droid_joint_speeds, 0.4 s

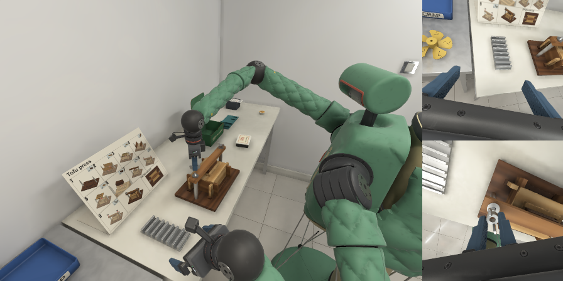R joints 115 -1 -101 94 -66 77 49, 602 304 210, 0 0 -100, 66 -75 0, 20. L joints -41 47 81 140 -87 84 3, 376 612 232, 73 -16 -66, -15 -99 8, 110. Torso joints 546. Base. Camera 139 871 753, 48 -72 -50, -83 -55 0

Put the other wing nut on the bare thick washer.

[-0.03, 0.00, -0.02, 0.01, -0.03, -0.03, 0.01, 1.00, 0.00, 0.00, 0.00, 0.00, 0.00, 0.00, 0.00, 0.00, 0.000, 0.000, 0.000, 0.000]
